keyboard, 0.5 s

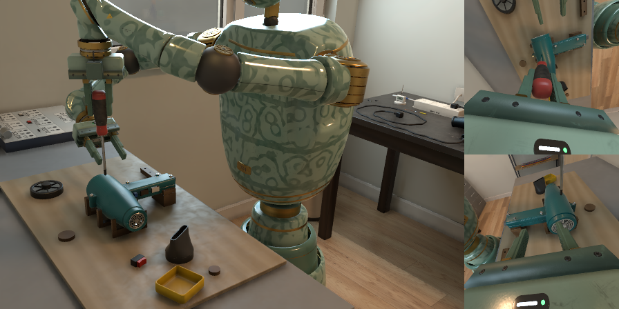R -295 466 1114, 56 42 -71, -78 -1 -62, 56. L -280 305 995, 1 100 0, 99 -1 14, 29. Base. Camera 586, 1 37 93, 100 -4 0

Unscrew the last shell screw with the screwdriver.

L> a19 s20 e60 x28
